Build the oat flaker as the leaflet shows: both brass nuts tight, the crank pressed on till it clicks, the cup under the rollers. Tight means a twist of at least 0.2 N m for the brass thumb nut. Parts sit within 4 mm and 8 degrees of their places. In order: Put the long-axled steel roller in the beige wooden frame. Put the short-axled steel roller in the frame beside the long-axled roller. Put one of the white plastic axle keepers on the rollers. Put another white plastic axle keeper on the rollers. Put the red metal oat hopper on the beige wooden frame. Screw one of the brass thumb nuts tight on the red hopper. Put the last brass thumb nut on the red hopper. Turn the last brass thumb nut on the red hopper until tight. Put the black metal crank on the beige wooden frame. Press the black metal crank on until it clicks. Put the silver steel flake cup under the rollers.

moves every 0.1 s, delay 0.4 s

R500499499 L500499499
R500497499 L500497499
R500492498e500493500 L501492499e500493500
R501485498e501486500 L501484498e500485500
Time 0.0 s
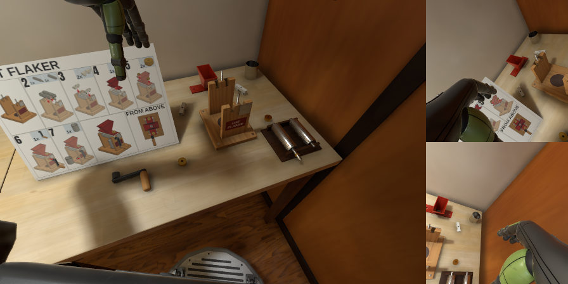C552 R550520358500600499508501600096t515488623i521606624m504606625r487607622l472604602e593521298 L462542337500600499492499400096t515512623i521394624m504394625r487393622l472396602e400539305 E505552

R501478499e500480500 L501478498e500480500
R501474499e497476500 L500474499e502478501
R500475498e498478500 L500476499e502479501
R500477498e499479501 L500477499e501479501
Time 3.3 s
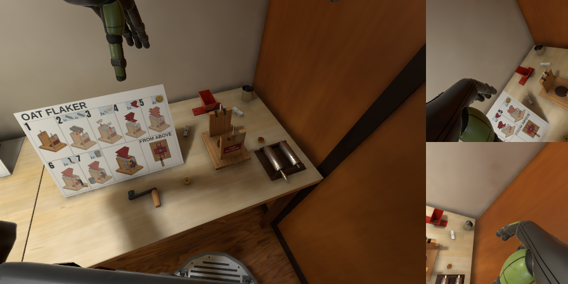C552 R549522360500600499510501599087t515495624i524595626m506599625r490540567l479539560e593521297 L462542337500600499492499400096t515512623i521394624m504394625r487393622l472396602e400539305 E505552

R493543527500515500500t500505500i500495500m501495500
R497547518501516500500t500504500i500498500m501495500
R503549508501516500500t500507500i500495500m500496500r500500499l500500499
R508550497501515500500t500501500i500499500m500498500
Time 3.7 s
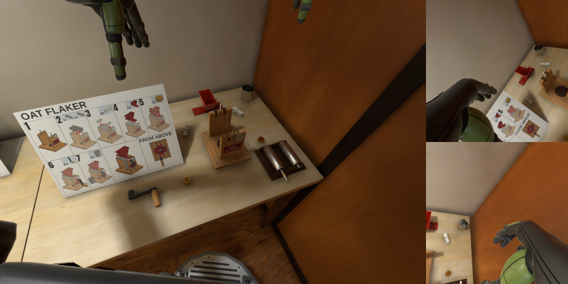C552 R546537372500600499530501596058t515510624i524582625m506584625r490540566l479539560e588523301 L462542337500600499492499400096t515512623i521394624m504394625r487393622l472396602e400538305 E505552

R511551489501515500500t501511499i499494500m500494499l500500499
R511550484501515500500t500498500i500501500m500500499l500500501
R510549481500515500500m500501500r500500501l500500501
R509547479500515501500
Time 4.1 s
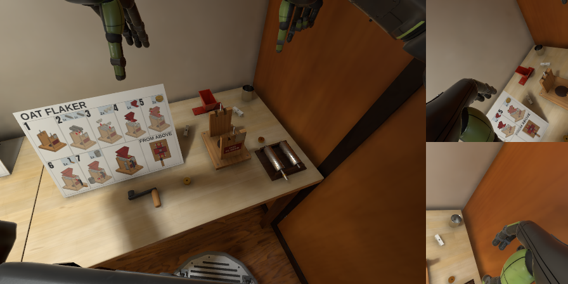C552 R547559377500600499552501586048t515516624i524578625m506579625r490540566l479539559e587533304 L462542336500600499492499400096t515512623i521394624m504394625r487393622l472396602e400538304 E505552

R509547478500515500500e509518497
R510548477499515500500e507513497
R510547477499515500500e506512497
R510548477500515500500e504515498
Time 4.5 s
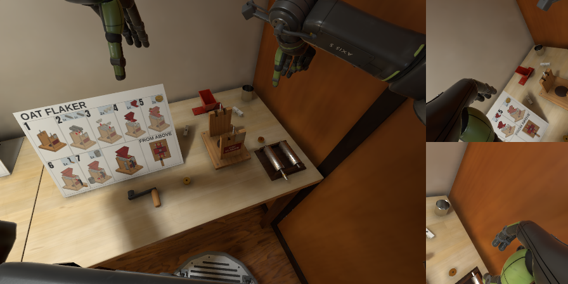C552 R551581370500600500570500572049t515515624i524579625m506579625r490540566l478539560e593544303 L462542336500600499492499400096t515512623i521394624m504394625r487393622l472396602e400538305 E505552

R509546478500515500500e503513498
R510548477499515500500e501516499
R508546480500514500500
R506545484500511500500
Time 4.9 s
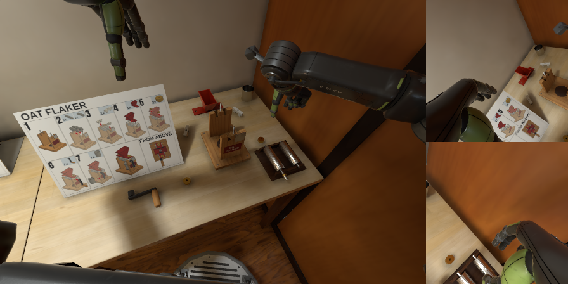C552 R555603360500600501584500554050t515514624i524579625m506580625r490540566l478539560e596550301 L462542336500600499492499400096t515512623i521394624m504394625r487393622l472396602e400539305 E505552

R504539489500507500500
R503533494
R501522498
R500509499
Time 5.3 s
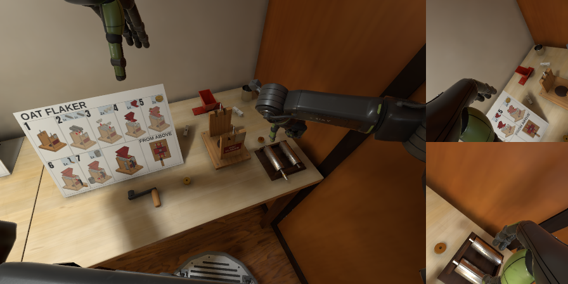C552 R558623352500600500593500536050t515514624i524579625m506580625r490540566l478539560e596558301 L462542336500600499492499400096t515512623i521394624m504394625r487393622l472396602e400539305 E505552

R500501499
hold
hold
hold
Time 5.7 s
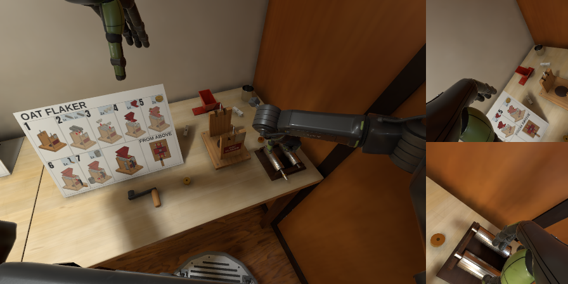C552 R559634350501600500594499534050t515514624i524579625m506580625r490540566l478539560e595564300 L462542336500600499492499400096t515512623i521394624m504394625r487393622l472396602e400539305 E505552

hold
R500498498
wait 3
R498507497500500501500
R496516495
R496522495
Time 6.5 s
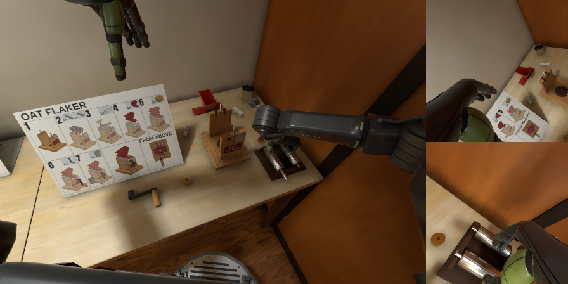C552 R559634350501600500594499534050t515514624i524579625m506580625r490540566l478539560e596564300 L462542336500600499492499400096t515512623i521394624m504394625r487393622l472396602e400539305 E505552

R498521497
R500519498
R500515498
R500508499
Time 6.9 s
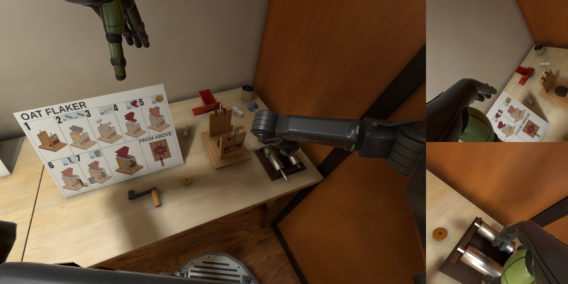C552 R557640349500600500594500534050t515514624i524579625m506580625r490540566l478539560e594567301 L462542337500600499492499400096t515512623i521394624m504394625r487393622l472396602e400539305 E505552

hold
hold
hold
Rt500505500i500495500m500495500
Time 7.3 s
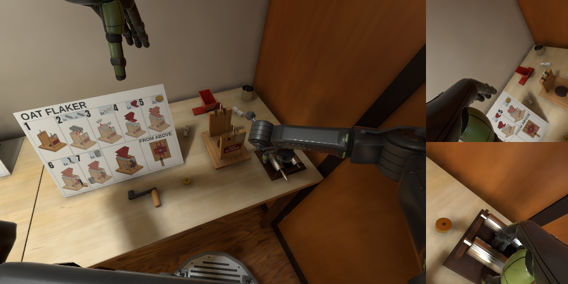C552 R557647349500600500594500534050t515514624i524579625m506580625r490540566l478539560e593570300 L462542336500600499492499400096t515512623i521394624m504394625r487393622l472396602e400539305 E505552

hold
Rt500505500i500495500m500495500
Rt500504500i500495500m500495500
Rt500504500i500495500m500495500
Rt500504500i500495500m500495500
Rt500504500i500495500m500495500
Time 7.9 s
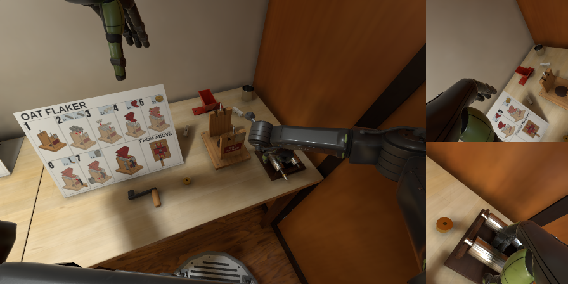C552 R557647349500600500594500534042t515518624i524575625m506575625r490540566l478539560e593570300 L462542336500600499492499400096t515512623i521394624m504394625r487393622l472396602e400539305 E505552

Rt500504500i500500499m499500500
Rt500504500i500501500m500501500 L500499498
Rt500505500
Rt500505500
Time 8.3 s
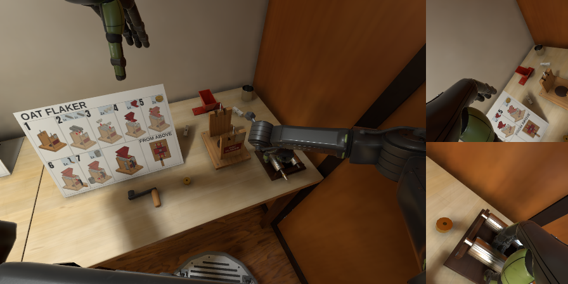C552 R557647349500600500594500534033t515523624i524570626m506570625r490540566l478539560e593570300 L462542336500600499492499400096t515512623i521394624m504394625r487393622l472396602e400539305 E505552

Rt500502499i500498499m500497499l501500499
R501499499t500506498i499495499m500494498r500501498l501500498
Rt501511497i499493499m500492498r500500497l501500497
Rt501512497
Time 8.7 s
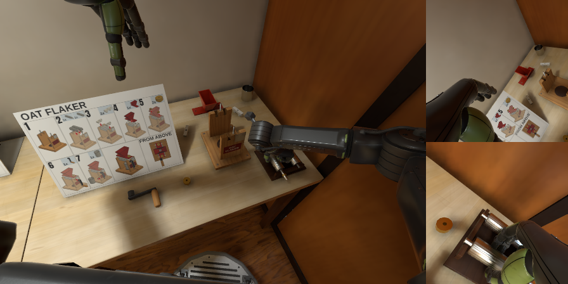C552 R557647349500600500594500534030t515527625i524572626m506571626r490540566l478539560e593570300 L462542336500600499492499400096t515512623i521394624m504394625r487393622l472396602e400539305 E505552

Rt501512497r500500497l501500497
Rt501513497r500500497
Rt501512497m499493498l501500497
Rr500500497
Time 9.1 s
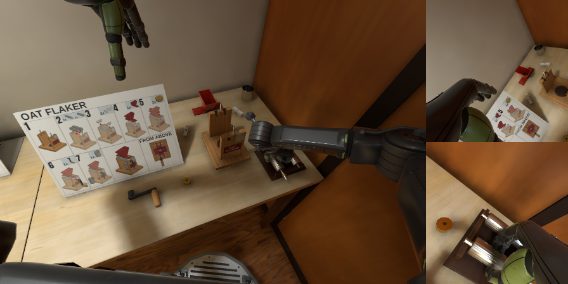C552 R557647349500600500594500534027t515527624i524570625m507570625r490540564l479539558e593570300 L462542336500600499492499400096t515512623i521394624m504394625r487393622l472396602e400539305 E505552

Rt500506499i500497499m500497499r500500499l500500499
Rt500499500i500499500m501500500r500500501l500500501
Rt500498500i500502500m501502500
Rt500496500i500505500m500504500
Rt500493500i500506500m500506500r500500502l500500502
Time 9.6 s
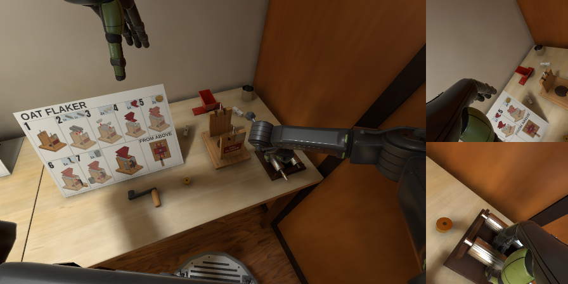C552 R557647349500600500594500534027t515527624i524570626m506570625r490540560l479539554e593570300 L462542336500600499492499400096t515512623i521394624m504394625r487393622l472396602e400539305 E505552

Ri500503500m499504500
Rm500501500r500501503
Rr500500502l500500502
Rm500499500
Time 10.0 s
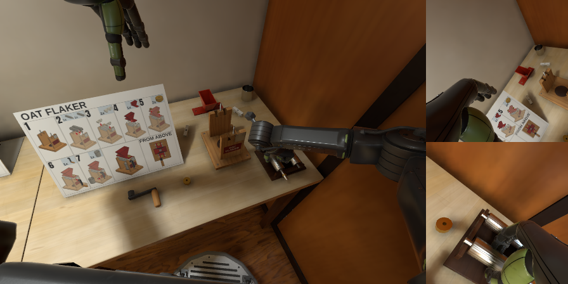C552 R557647349500600500594500534036t515523624i524574626m507574626r490540562l479539556e593570300 L462542336500600499492499400096t515512623i521394624m504394625r487393622l472396602e400539305 E505552

Rr500500502l500500502
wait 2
R500501499
R500503499
hold
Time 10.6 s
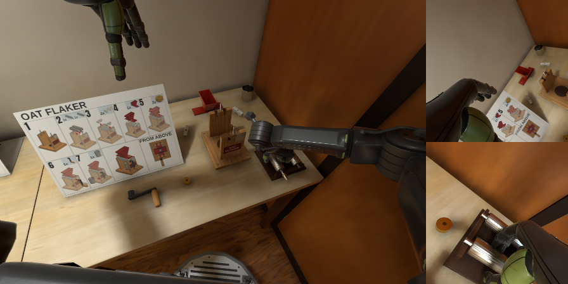C552 R557647349500600500594500534041t515519624i524575626m506575626r490540566l479539559e593570300 L462542336500600499492499400096t515512623i521394624m504394625r487393622l472396602e400539305 E505552

hold
hold
Rt500505500i500494500m500494500
hold
Rt500505500i500494500m500494500
